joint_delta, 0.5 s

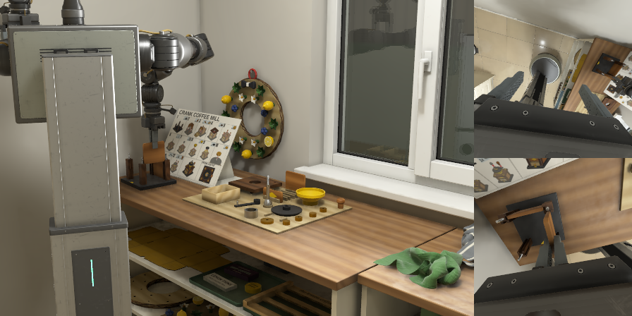R joints 90 34 -115 89 -65 1 34, 549 -291 170, 0 0 -100, -93 -37 0, 7. L joints 147 24 -109 118 -70 48 -149, 399 164 563, 0 0 -100, 47 -88 0, 110. Torso joints 877. Base. Camera -1807 42 666, 94 -27 -23, -28 -96 -1

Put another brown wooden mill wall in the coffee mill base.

R488497499492508494496493 B500500500
